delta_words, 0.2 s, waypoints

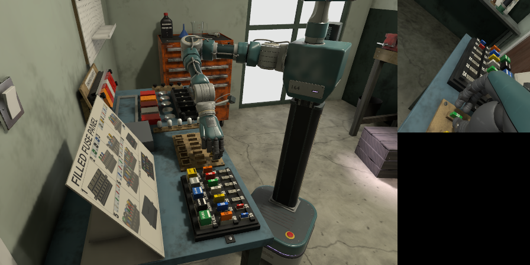R 59 514 724, 2 100 -8, 23 -8 -97, 13, tips 15 33 124, 24 61 125, 6 61 125, -10 40 66, -22 39 60. Camera 556, 0 51 86, 100 0 0

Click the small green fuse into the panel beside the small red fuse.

R down 7t500500500i500500500m500500500r500500499l500500500
